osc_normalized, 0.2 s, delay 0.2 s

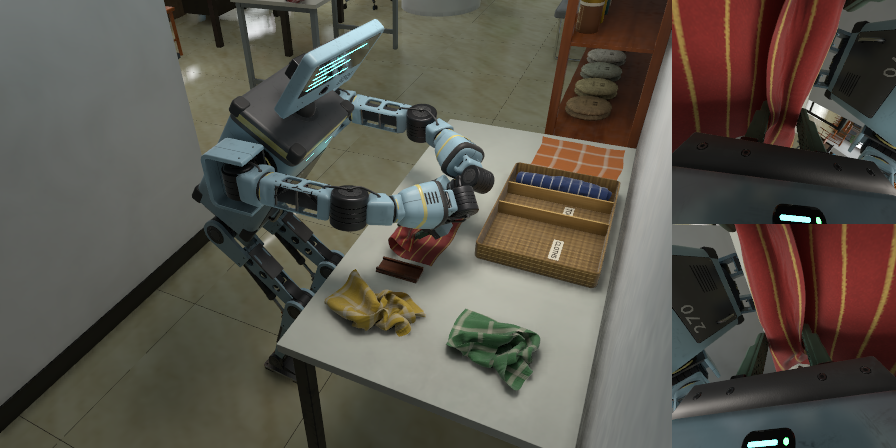R 498 -60 844, -74 1 -67, 67 1 -74, 46. L 500 63 841, -74 0 -67, -67 0 74, 36. Base. Camera 960 -1243 1825, -41 69 -60, 88 47 -7

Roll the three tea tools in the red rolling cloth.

[0.001, -0.001, 0.002, 0.002, 0.001, 0.004, 0.23, 0.032, -0.002, 0.047, 0.001, -0.081, 0.001, -0.05, 0.000, 0.000, 0.000]
